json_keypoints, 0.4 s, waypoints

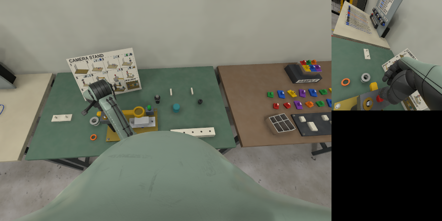R 534 330 240, 1 0 -100, 69 72 0, 23, tips 24 36 148, 30 78 150, 8 78 150, -13 49 80. Base. Camera 92 0 942, 49 -3 -87, -6 -100 0
{"arm": {"points": [533.2, 329.9, 360.4, 519.3, 314.3, 240.3, 548.7, 345.1, 240.5], "thumb": [24.3, 36.0, 148.2], "index": [30.4, 77.6, 149.6], "middle": [7.7, 77.8, 149.8], "ring": [-13.5, 48.6, 79.9]}, "base": [0.0, 0.0, 0.000]}

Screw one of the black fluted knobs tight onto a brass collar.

{"arm": {"points": [550.5, 299.7, 359.9, 535.4, 284.2, 239.8, 565.9, 315.7, 239.9], "thumb": [20.3, 34.7, 148.2], "index": [30.5, 77.4, 149.4], "middle": [8.0, 77.1, 149.3], "ring": [-13.5, 48.6, 79.6]}, "base": [0.0, 0.0, 0.002]}
